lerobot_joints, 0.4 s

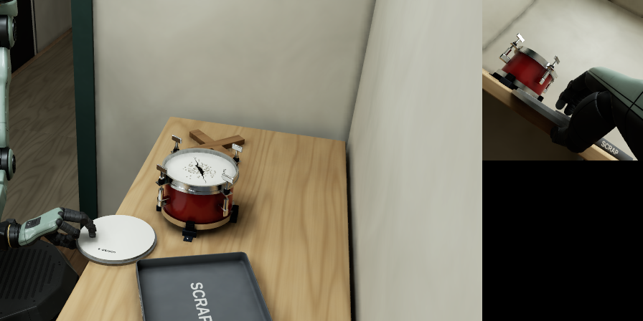R joints 83 25 68 95 -86 -88, 406 -509 812, 85 5 -52, 52 3 85, 33, tips 19 31 147, 31 83 149, 8 83 149, -14 50 73. Torso joints 489. Base. Camera 615 -1889 1848, 12 86 -49, 99 -8 9
{"j1.pos": 82.9, "j2.pos": 24.9, "j3.pos": 67.6, "j4.pos": 95.2, "j5.pos": -85.9, "j6.pos": -87.7, "grip.pos": 28, "thumb_x.pos": 18.8, "thumb_y.pos": 31.4, "thumb_z.pos": 147.3, "index_x.pos": 30.6, "index_y.pos": 82.9, "index_z.pos": 148.7, "middle_x.pos": 7.6, "middle_y.pos": 83.1, "middle_z.pos": 148.6, "ring_x.pos": -13.7, "ring_y.pos": 50.0, "ring_z.pos": 73.4, "t1.pos": 489.2, "forward.pos": 0.0, "left.pos": 0.0, "turn_left.pos": 0.0}

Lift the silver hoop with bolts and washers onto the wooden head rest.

{"j1.pos": 87.9, "j2.pos": 24.4, "j3.pos": 71.9, "j4.pos": 93.4, "j5.pos": -90.7, "j6.pos": -83.6, "grip.pos": 31, "thumb_x.pos": 19.1, "thumb_y.pos": 28.9, "thumb_z.pos": 148.7, "index_x.pos": 30.6, "index_y.pos": 83.9, "index_z.pos": 149.7, "middle_x.pos": 7.7, "middle_y.pos": 83.1, "middle_z.pos": 149.6, "ring_x.pos": -13.7, "ring_y.pos": 48.8, "ring_z.pos": 78.7, "t1.pos": 489.3, "forward.pos": 0.0, "left.pos": 0.0, "turn_left.pos": 0.0}
